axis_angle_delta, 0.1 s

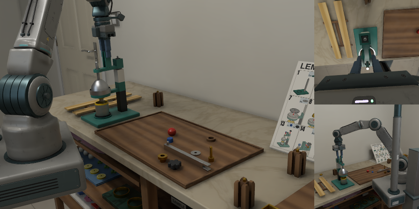R 389 457 280, 1 -1 -100, 28 -96 1, 28. Camera 77 -929 486, 34 89 -30, 93 -37 -6

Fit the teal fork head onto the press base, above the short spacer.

position: 0.1 -0.1 -0.5; gripper: 1.9
